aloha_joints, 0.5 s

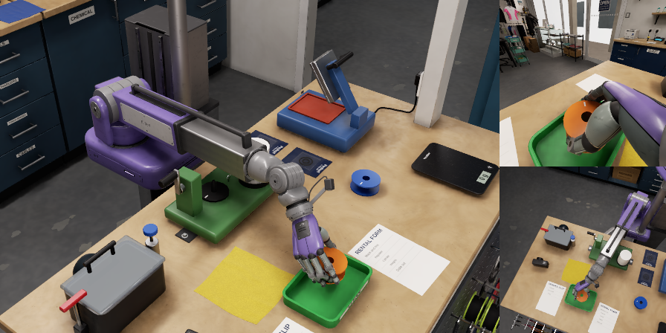R joints -79 98 234 -15 -49 70, 223 865 79, -25 54 -80, 89 45 2, 63, tips 16 9 122, 21 93 122, 4 80 123, -13 89 119, -28 83 106. Torso joints 529. Camera 1122 1267 1096, -65 -46 -60, -59 81 1
[-1.385, 1.715, 0.234, -0.267, -0.862, 1.218, 0.68, 0.016, 0.009, 0.122, 0.021, 0.093, 0.122, 0.004, 0.080, 0.123, -0.013, 0.089, 0.119, -0.028, 0.083, 0.106, 0.529]

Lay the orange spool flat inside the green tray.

[-1.378, 1.705, 0.240, -0.234, -0.843, 1.175, 0.51, 0.014, 0.025, 0.121, 0.020, 0.086, 0.123, 0.004, 0.067, 0.121, -0.013, 0.086, 0.119, -0.028, 0.083, 0.107, 0.529]
